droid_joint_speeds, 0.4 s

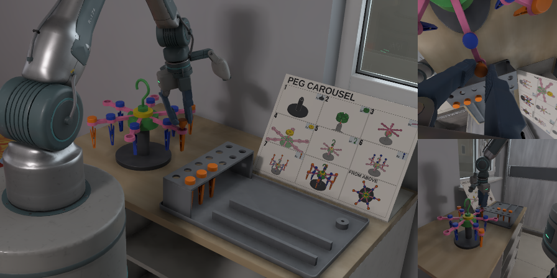R joints 0 36 107 -14 33 147, 582 -32 173, 8 -13 -99, 69 -70 15, 24. Torso joints 243. Base. Camera -744 -704 835, 82 37 -44, 43 -90 3

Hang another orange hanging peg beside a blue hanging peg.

[0.00, 0.06, 0.01, -0.03, -0.06, 0.03, 0.75, 0.000, 0.000, 0.000, 0.000]
